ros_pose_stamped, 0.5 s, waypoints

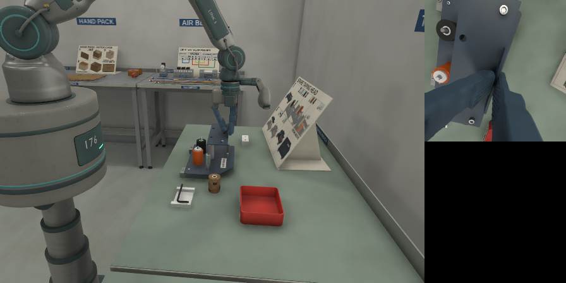R 556 210 983, 1 0 -100, 100 5 1, 3. Base. Camera 615 -716 1324, -12 92 -38, 99 13 1
pose: {position: {x: 0.5560, y: 0.2101, z: 0.9835}, orientation: {x: 0.691, y: 0.723, z: 0.002, w: 0.003}}
gripper: {position: 0.0033}
base: {forward: 0.0000, left: 0.0000, turn_left: 0.000}

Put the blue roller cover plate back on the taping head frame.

pose: {position: {x: 0.5252, y: 0.2081, z: 0.9711}, orientation: {x: 0.691, y: 0.723, z: 0.000, w: 0.001}}
gripper: {position: 0.0000}
